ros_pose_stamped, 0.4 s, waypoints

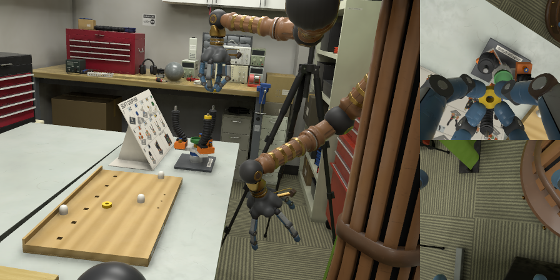R 361 16 620, 5 -52 -85, -13 84 -52, 195, tips 0 -110 179, 109 0 179, 0 109 179, -109 0 179. L 797 62 1071, -1 1 -100, -79 -61 0, 22, tips 0 21 177, 21 0 177, 0 -21 177, -21 0 177. Base. Camera -601 907 1311, 82 -50 -28, -50 -86 7
right_pose: {position: {x: 0.3605, y: 0.0161, z: 0.6198}, orientation: {x: -0.071, y: 0.960, z: -0.269, w: 0.004}}
right_gripper: {position: 0.1954}
right_thumb: {thumb_x: 0.0000, thumb_y: -0.1096, thumb_z: 0.1789}
right_index: {index_x: 0.1094, index_y: 0.0000, index_z: 0.1790}
right_middle: {middle_x: 0.0000, middle_y: 0.1094, middle_z: 0.1790}
right_ring: {ring_x: -0.1094, ring_y: 0.0000, ring_z: 0.1790}
left_pose: {position: {x: 0.7968, y: 0.0617, z: 1.0709}, orientation: {x: -0.897, y: 0.442, z: 0.004, w: 0.001}}
left_gripper: {position: 0.0223}
left_thumb: {thumb_x: 0.0000, thumb_y: 0.0209, thumb_z: 0.1772}
left_index: {index_x: 0.0208, index_y: 0.0002, index_z: 0.1771}
left_middle: {middle_x: 0.0001, middle_y: -0.0210, middle_z: 0.1773}
left_ring: {ring_x: -0.0210, ring_y: 0.0004, ring_z: 0.1774}
base: {forward: 0.0000, left: 0.0000, turn_left: 0.000}

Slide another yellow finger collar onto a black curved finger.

right_pose: {position: {x: 0.3605, y: 0.0163, z: 0.6198}, orientation: {x: -0.071, y: 0.960, z: -0.270, w: 0.004}}
left_pose: {position: {x: 0.8046, y: 0.0472, z: 1.0455}, orientation: {x: -0.897, y: 0.443, z: -0.001, w: -0.001}}
left_gripper: {position: 0.0073}
left_thumb: {thumb_x: 0.0000, thumb_y: 0.0114, thumb_z: 0.1722}
left_index: {index_x: 0.0070, index_y: 0.0003, index_z: 0.1701}
left_middle: {middle_x: 0.0001, middle_y: -0.0071, middle_z: 0.1702}
left_ring: {ring_x: -0.0059, ring_y: 0.0001, ring_z: 0.1692}
